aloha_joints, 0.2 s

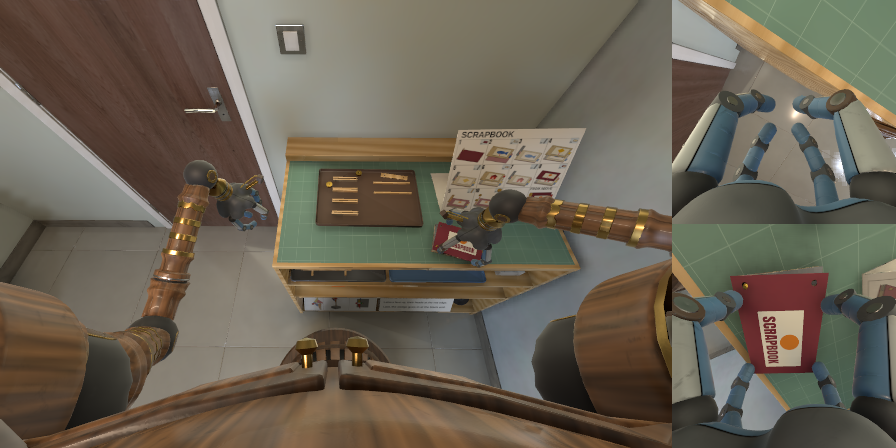R joints 81 85 -128 122 52 -59 123, 486 -447 44, 16 -6 -99, 37 -92 12, 138, tips 0 -81 179, 75 1 179, 4 76 179, -80 -3 179. L joints 74 26 -78 107 39 -99 90, 612 280 34, 14 -25 -96, -29 -94 20, 40, tips 0 30 179, 30 0 179, 0 -29 179, -30 0 179. Torso joints 442. Base. Camera 102 -3 849, 50 -1 -87, -3 -100 0
[1.283, 0.445, -1.359, 1.859, 0.680, -1.720, 1.567, 0.20, 0.000, 0.030, 0.179, 0.030, 0.000, 0.179, 0.000, -0.029, 0.179, -0.030, 0.000, 0.179, 1.416, 1.491, -2.237, 2.133, 0.911, -1.022, 2.148, 0.71, 0.000, -0.081, 0.179, 0.075, 0.001, 0.179, 0.004, 0.076, 0.179, -0.080, -0.003, 0.179, 0.442, 0.000, 0.000, 0.000]

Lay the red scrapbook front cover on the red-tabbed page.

[1.283, 0.445, -1.360, 1.859, 0.680, -1.720, 1.567, 0.21, 0.000, 0.030, 0.179, 0.030, 0.000, 0.179, 0.000, -0.030, 0.179, -0.030, 0.000, 0.179, 1.398, 1.506, -2.247, 2.126, 0.916, -1.002, 2.115, 0.63, 0.000, -0.081, 0.179, 0.071, 0.000, 0.179, 0.000, 0.071, 0.178, -0.072, 0.000, 0.179, 0.442, 0.000, 0.000, 0.000]
